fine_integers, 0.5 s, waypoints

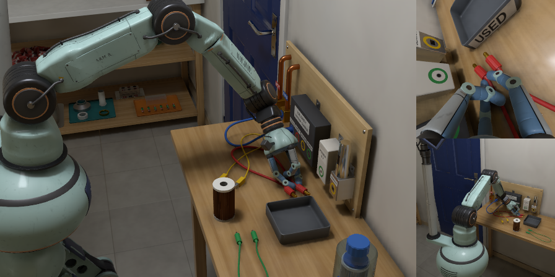R 591 -201 19, 11 -69 -72, -23 68 -69, 16, tips 0 26 111, 11 4 148, -10 4 149. Base. Camera -28 -1247 920, 28 80 -53, 93 -35 -3
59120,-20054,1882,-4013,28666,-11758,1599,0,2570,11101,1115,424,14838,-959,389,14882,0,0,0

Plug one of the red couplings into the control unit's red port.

57981,-17542,6748,-7560,28048,-8107,153,0,2546,11030,79,288,14376,-29,252,14519,-1,-1,0
